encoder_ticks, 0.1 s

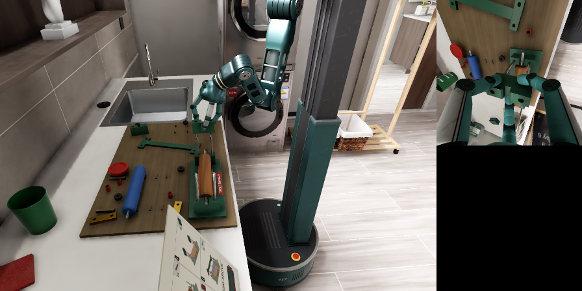R joints -49 5 135 -48 -102 -124, 385 196 203, 32 15 -93, -85 48 -22, 32, tips 0 -25 152, 22 13 152, -20 11 154. Torso joints 835. Base. Camera 364 1038 672, -3 -83 -56, -100 5 -2
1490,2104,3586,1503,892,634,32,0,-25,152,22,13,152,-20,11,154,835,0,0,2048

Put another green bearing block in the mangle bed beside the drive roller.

1490,2081,3570,1508,920,665,17,0,-19,149,15,8,149,-2,1,145,835,0,0,2048
